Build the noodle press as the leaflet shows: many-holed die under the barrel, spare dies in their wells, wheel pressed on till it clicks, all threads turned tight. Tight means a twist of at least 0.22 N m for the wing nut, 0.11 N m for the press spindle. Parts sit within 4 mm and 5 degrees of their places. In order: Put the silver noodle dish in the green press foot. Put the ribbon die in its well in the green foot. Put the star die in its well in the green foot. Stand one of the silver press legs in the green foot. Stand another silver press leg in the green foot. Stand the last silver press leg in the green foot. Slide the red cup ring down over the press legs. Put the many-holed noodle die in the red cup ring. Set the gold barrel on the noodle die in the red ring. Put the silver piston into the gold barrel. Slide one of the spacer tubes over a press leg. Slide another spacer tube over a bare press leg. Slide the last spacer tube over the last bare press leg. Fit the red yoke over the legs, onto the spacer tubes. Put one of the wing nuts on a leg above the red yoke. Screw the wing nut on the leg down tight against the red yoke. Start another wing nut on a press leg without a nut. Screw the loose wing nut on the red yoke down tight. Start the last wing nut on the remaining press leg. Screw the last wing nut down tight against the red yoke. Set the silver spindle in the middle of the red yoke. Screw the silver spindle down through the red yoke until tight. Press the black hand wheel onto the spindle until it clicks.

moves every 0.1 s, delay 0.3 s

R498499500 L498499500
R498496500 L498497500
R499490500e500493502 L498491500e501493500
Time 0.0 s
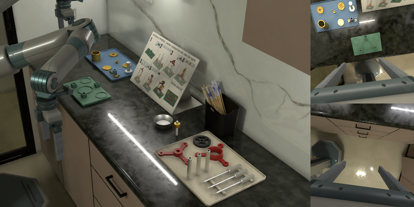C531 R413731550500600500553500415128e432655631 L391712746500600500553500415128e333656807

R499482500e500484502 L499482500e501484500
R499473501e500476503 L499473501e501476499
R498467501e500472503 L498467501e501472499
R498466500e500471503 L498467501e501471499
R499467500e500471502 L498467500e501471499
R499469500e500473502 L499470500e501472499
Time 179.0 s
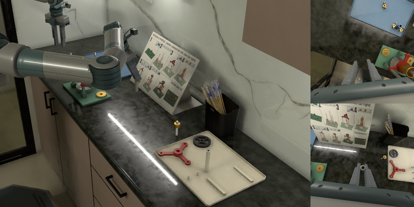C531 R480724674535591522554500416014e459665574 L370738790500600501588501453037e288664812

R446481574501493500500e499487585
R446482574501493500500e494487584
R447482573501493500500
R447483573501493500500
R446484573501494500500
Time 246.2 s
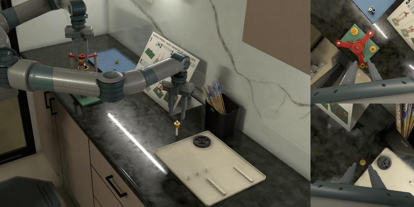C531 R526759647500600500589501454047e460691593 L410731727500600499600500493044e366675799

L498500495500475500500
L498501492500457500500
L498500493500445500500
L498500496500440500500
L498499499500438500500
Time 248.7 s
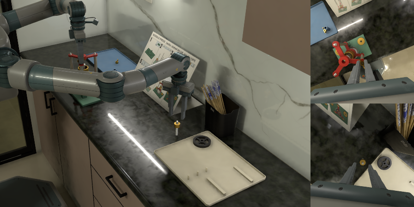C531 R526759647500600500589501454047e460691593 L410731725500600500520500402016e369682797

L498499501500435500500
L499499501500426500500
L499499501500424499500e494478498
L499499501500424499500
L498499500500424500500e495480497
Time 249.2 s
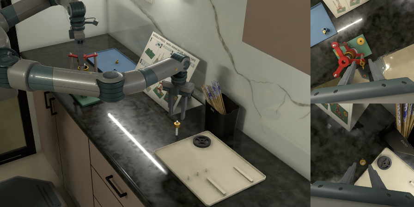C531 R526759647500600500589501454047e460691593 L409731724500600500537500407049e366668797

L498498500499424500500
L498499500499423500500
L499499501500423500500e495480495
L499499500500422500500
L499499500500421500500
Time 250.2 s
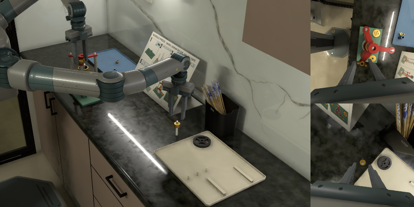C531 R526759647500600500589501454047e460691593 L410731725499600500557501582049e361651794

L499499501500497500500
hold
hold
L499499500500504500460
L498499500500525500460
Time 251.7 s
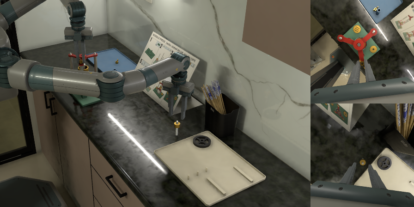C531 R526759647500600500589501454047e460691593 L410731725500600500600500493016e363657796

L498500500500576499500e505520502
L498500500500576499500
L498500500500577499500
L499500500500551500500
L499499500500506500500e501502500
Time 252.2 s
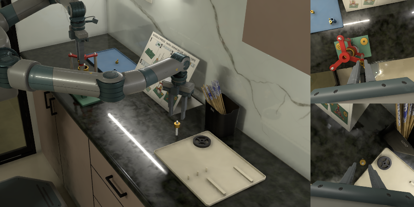C531 R526759647500600500589501454047e460691593 L410731725500600500542500409016e365666797

L499499500500463500533
L499499500500437500500
L498499500500427500500e496483498
L498499501500424500500
L498499501500424500500
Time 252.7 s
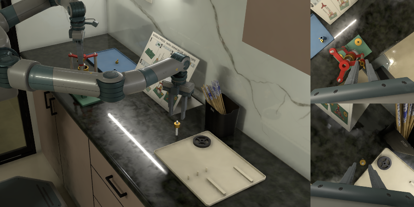C531 R526759647500600500589501454047e460691593 L410731725500600500515500401040e366669797

L499499501500423500500e495481497
L499499500500423500500
L499499500500423500500
L499499500500424499500e495479495
L498499500500423499500
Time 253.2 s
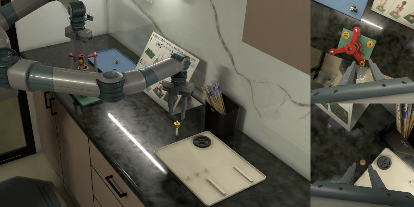C531 R526759647500600500589501454047e460691593 L410731725500600500594500465049e364662796

L498499500500422500500
L498499500500420500500e494477493
L499499500500428500460
L499499500500469499460
L499499500500518499471
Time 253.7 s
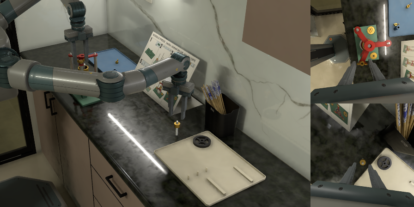C531 R526759647500600500589501454047e460691593 L410731724500600500575500566049e362653794

L498499501499556500500e505521508
L498499501499573500500
L499499501500577500500
L498499500500578499500e506523506
L499499500500577499500
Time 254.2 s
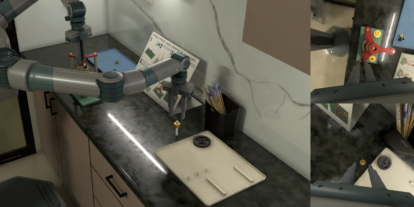C531 R526759647500600500589501454047e460691593 L410731725500600500570500572016e361651793

L499499500500577500500
L499499500500576500500e506522504
L499499500500576500500
L499499500500576499500
L498499500500577499500e505519502
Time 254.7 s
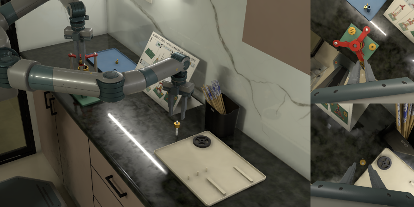C531 R526759647500600500589501454047e460691593 L410731724500600500596500472016e364660796

L499499501500577499500
L499499500500577500500
L499499500500564500500
L499499500500541499500
hold
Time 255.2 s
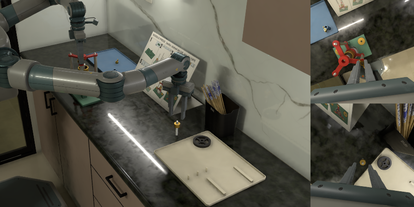C531 R526759647500600500589501454047e460691593 L409731725500600500522500402016e366668797

hold
hold
hold
L499499500500477500533e498493500
L499499500500453500500
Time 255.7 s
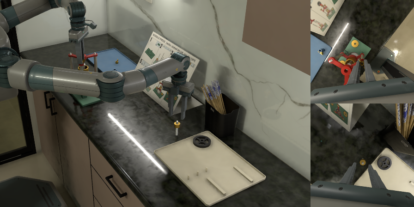C531 R526759647500600500589501454047e460691593 L409731725500600500476500403016e367672798

L498499500500433500500
L498499501500426500500
L498499500500424500500e495482499
L498499501500424500500
L499499500500424500500
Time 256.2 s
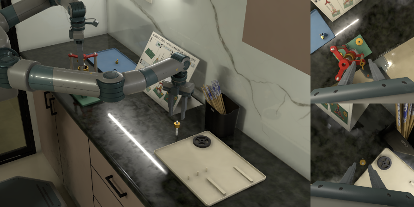C531 R526759647500600500589501454047e460691593 L410731724500600500525500403049e366669797

L499499500500424500500
L498499500500424500500e495481497
L498499500500423500500
L498499501500423500500
L498499500500423500500e495479494
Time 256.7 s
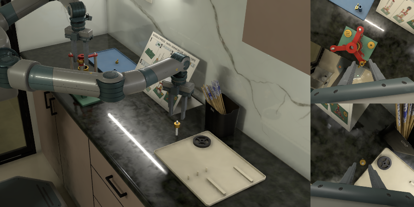C531 R526759647500600500589501454047e460691593 L410731724500600500597500475049e364661796

L499499500500423499500
L499499500500422499500
L499499500500444500460
L498499501500490500460e500498499
L499499501500535500460
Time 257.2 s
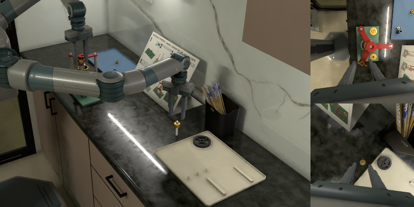C531 R526759647500600500589501454047e460691593 L410731725500600500568500573049e362652794

L499499501500563499484
L499499500500573499500e507525507
L499499500500576500500
L498499500500577500500e506522505
L498499500500577500500
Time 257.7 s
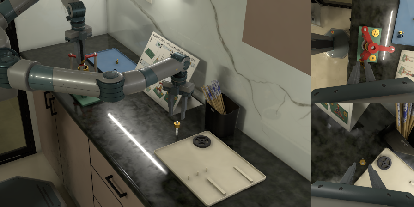C531 R526759647500600500589501454047e460691593 L410731725500600500575500566016e362652794

L498499500500576500500
L499499500500576500500e506522504
L499499501500576500500
L499499501500577500500e505520503
L498499500500577500500
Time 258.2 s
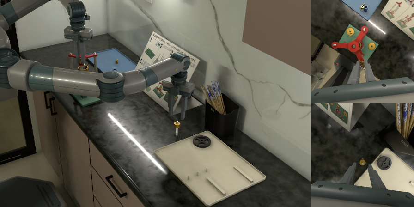C531 R526759647500600500589501454047e460691593 L409731724500600500594500466016e364661796

L498499500500577499500e505518501
L498499500500573499500
L499499500500538500500
L499499500500492500533
L499499500500452500500e498489498
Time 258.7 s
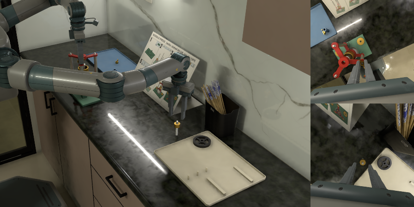C531 R526759647500600500589501454047e460691593 L409731725500600500516500401016e366668797

L498499500500433500500
L498499501500426500500
L498499501500424500500e495481498
L499499501500423500500
L499499500500423500500
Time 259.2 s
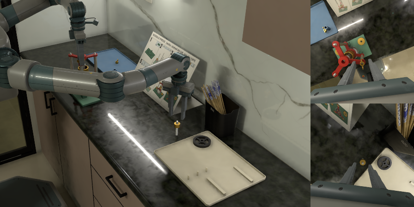C531 R526759647500600500589501454047e460691593 L410731724500600500541500409049e366668797

L499499500500424500500
L498499500500424500500e495480496
L498499501500424500500
L498499500500424499500
L498499500500423499500
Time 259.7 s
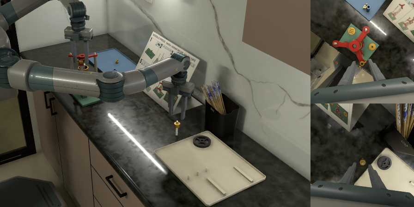C531 R526759647500600500589501454047e460691593 L410731725500600500600500492049e364660796

L499499500500422500500e495478492
L499499500500428500500
L499499500500450500500
hold
hold
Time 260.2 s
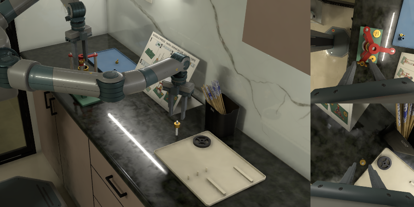C531 R526759647500600500589501454047e460691593 L409732725500600500564500577049e362651794

hold
hold
L498499500500524499460
L498499500500549499460
L498499500500569500460e507524508
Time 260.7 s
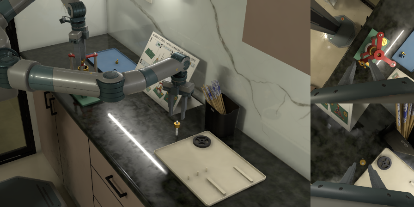C531 R526759647500600500589501454047e460691593 L410732725500600500525500597049e361647792

L499500501500575500483
L499500500500576500500
L499500500500576500500e507525506
L499500500500577500500
L499500500500577500500e505521505
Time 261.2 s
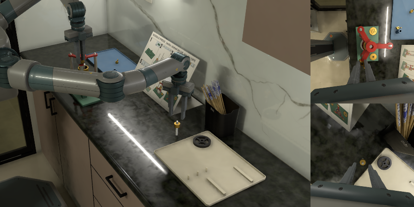C531 R526759647500600500589501454047e460691593 L409731725500600500583500556016e362653794

L499500500500577500500
L499500500500576500500
L498500500500576500500e505521503
L498500500500577500500
L498500501500577500500
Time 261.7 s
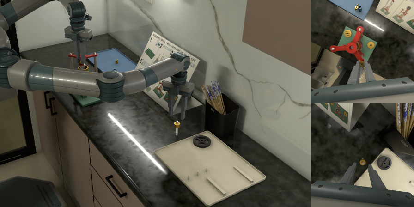C531 R526759647500600500589501454047e460691593 L410731725500600500589500454016e364662796

L499500500500577500500e505520502
L499500500500555500500
L499500500500510500500
L499500500500467500533
L498500500500439500500e497485498
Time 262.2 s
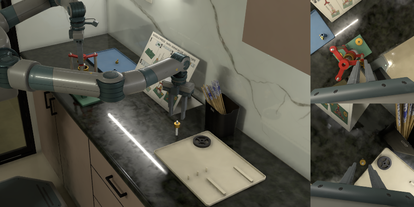C531 R526759647500600500589501454047e460691593 L410732725500600500503500400016e366670798

L498499501500428500500
L498498501500424500500
L498499500500423500500
L499499500500423500500e496482497
L499499500500424500500
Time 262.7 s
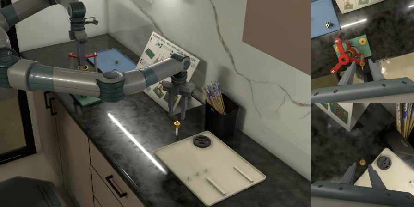C531 R526759647500600500589501454047e460691593 L410732725500600500552500414049e366667797

L499499501500424500500
L498499500500424500500e495481496
L498499500500423500500
L498499500500423500500
L499499500500423499500e495478493
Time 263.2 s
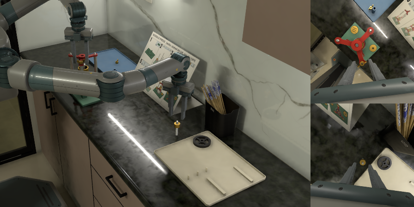C531 R526759647500600500589501454047e460691593 L410732725500600500600500504049e364659796

L499499500500425499460
L498499501500461500460
L498499500500509500490
L499499501500549500492e505517505
L499499501500569500477
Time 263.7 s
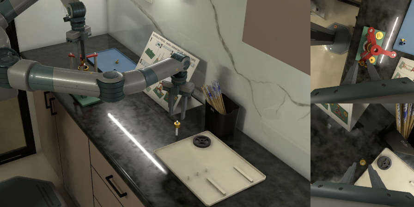C531 R526759647500600500589501454047e460691593 L410732724500600500545500589018e361650793

L499500501500575500500
L498500500500576500500e506523506
L498500500500576499500
L498500500499576500500
L499500500500577500500e506522504
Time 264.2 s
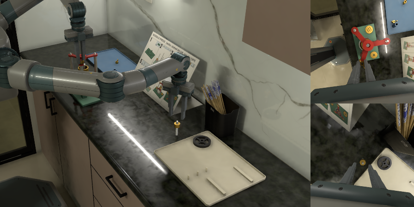C531 R526759647500600500589501454047e460691593 L410732725500600500591500541016e363655795

L499500500500577500500
L499500500500577500500
L499500500500576500500e505521503
L499500500500576500500
L499500500500576500500
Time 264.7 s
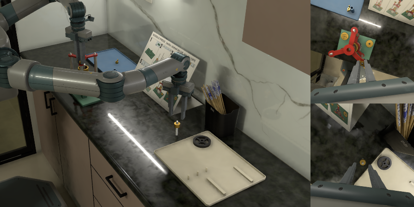C531 R526759647500600500589501454047e460691593 L409732725500600500580500440016e365663797

L499500500500570499500e504516501
L499500500500549499500
hold
hold
hold
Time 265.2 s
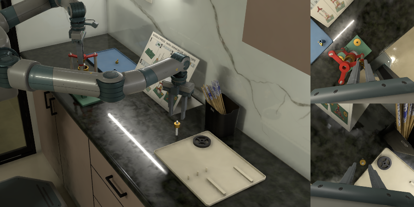C531 R526759647500600500589501454047e460691593 L410732725500600500490500401016e367671797

hold
L498499501500476500533
L498499501500453500500
L498499501500433500500e496487500
L498499500500426500500
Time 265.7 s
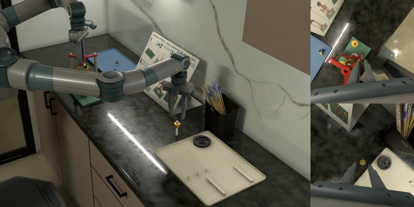C531 R526759647500600500589501454047e460691593 L410732724500600500476500403022e367672797

L499499500500424500500
L499499500500424500500e496482498
L499499500500424500500
L498499500500424500500
L498499500500424500500e495481497
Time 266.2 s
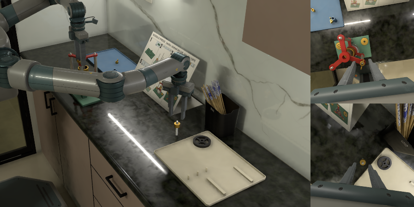C531 R526759647500600500589501454047e460691593 L410732725500600500563500422049e366667797

L498499500500423500500
L499499501500423499500
L499499500500423499500e495480495
L498499500500423499500
L498499500500422500500e494477493
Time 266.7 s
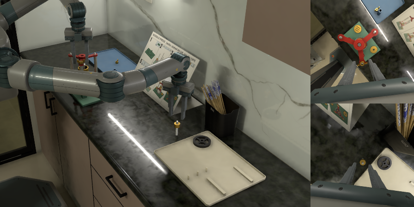C531 R526759647500600500589501454047e460691593 L410732724499600500599501517049e364659796

L499499500499444500460
L499499500499490500460
L499499501500535500460
L499499501500563499500e506521506
L499499501500573499500
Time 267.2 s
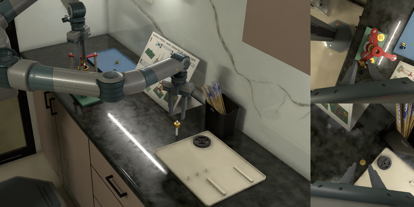C531 R526759647500600500589501454047e460691593 L410732724500600500541500591025e361650793

L498499500500576499500
L498499500500577500500e507524505
L499499500500577500500
L499499500500576500500e506520503
L499499500500576500500
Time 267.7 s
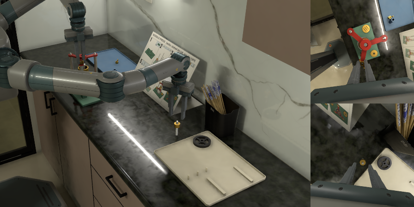C531 R526759647500600500589501454047e460691593 L410732725500600500596500529016e363657795

L498499500500576500500
L498499500500577500500e505519502
L498499500500577500500
L499499500500577500500
L499499500500573500500
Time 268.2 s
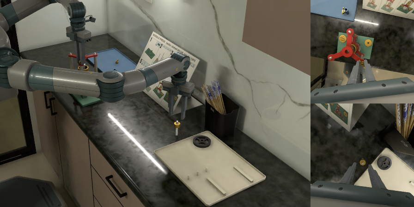C531 R526759647500600500589501454047e460691593 L410732724500600500572500430016e365665797

L499499501500538500500e502509501
L499499501500492500533
L498499500500452500500
L498499500500432500500
L498499500500426500500e496483498
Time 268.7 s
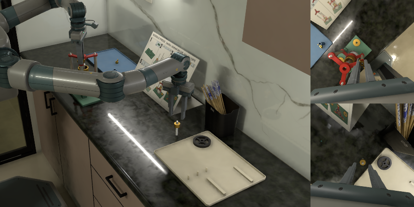C531 R526759647500600500589501454047e460691593 L410732725500600500492500400016e367672797

L499499500500424500500
L498499501500424500500
L498499501500424500500e495480497
L498499500500424500500
L498499500500423500500
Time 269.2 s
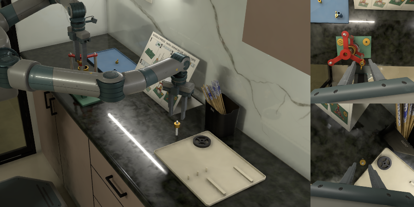C531 R526759647500600500589501454047e460691593 L410732724500600500575500434049e365666797

L499499500500423500500
L499499500500423500500
L499499501500423500500e495479494
L498499500500423500500
L499499500500429499500
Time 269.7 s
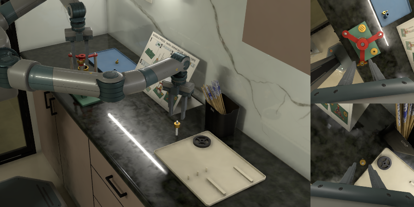C531 R526759647500600500589501454047e460691593 L410732725500600500594500534049e363658796

L498499500500450499500
hold
L499499501500490500500
hold
hold
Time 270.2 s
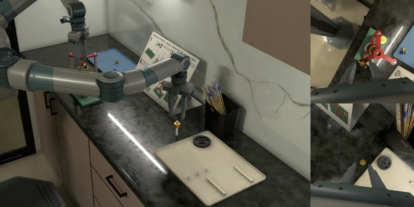C531 R526759647500600500589501454047e460691593 L410732724500600500529500596049e361649793

L498499500500513500460
L498499500500526500460
L498499500500536500460e503511504
L499499500500539499500
L499499500500537500500
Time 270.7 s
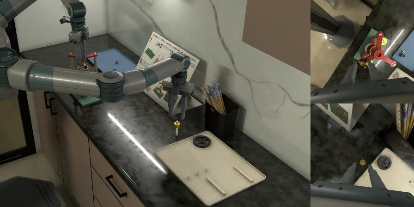C531 R526759647500600500589501454047e460691593 L410732725500600500530500595025e361649793

L499499500500534500500
L499499500500532500500
L499499501500531500500
L499499501500531500500
L499499501500531500500
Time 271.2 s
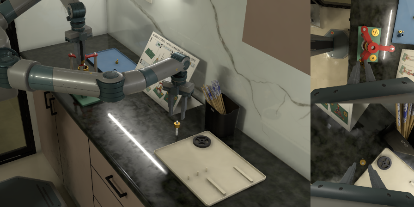C531 R526759647500600500589501454047e460691593 L410732724500600500573500569016e362653794

L499499501500531500500e502509503
L499499501500529500500
L499499501500524500500
L499499501500518500500
L499499501500514500500
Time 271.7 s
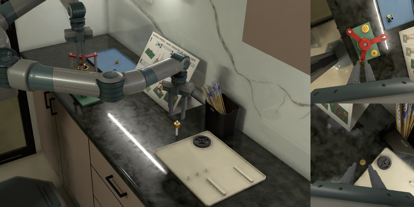C531 R526759647500600500589501454047e460691593 L409732724500600500595500532016e363657795

L499499501500512499500
L499499500500499500500
hold
hold
hold
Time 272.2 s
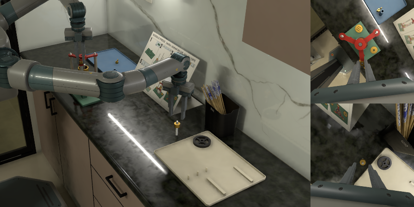C531 R526759647500600500589501454047e460691593 L409732724500600500600500510016e364659796

hold
L499499500500503500500
L499499500500506500500
L499499500500510500500
L499499501500512500500
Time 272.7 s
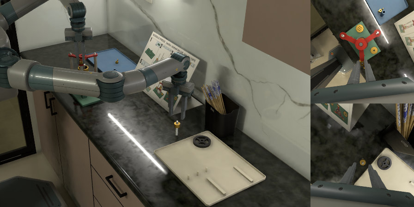C531 R526759647500600500589501454047e460691593 L409732724499600500599501514016e364659796

L499499501500512499500
L499499501500512499500
hold
L499499501500506500500
hold
